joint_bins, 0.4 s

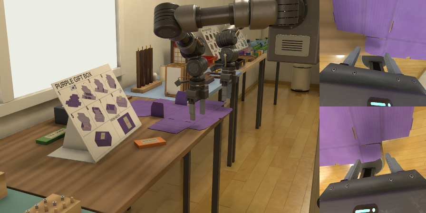R joints 85 26 -118 115 -60 -16 -10, 410 -172 61, 0 7 -100, 9 -99 -7, 70. L joints 87 23 -121 115 -57 -16 -7, 409 160 61, 0 -7 -100, -8 -99 7, 70. Torso joints 769. Base. Camera -260 1598 546, 49 -83 -27, -86 -51 0

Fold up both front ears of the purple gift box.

113 124 125 113 136 119 117 163 113 123 126 113 135 120 117 163 128 128 128 128
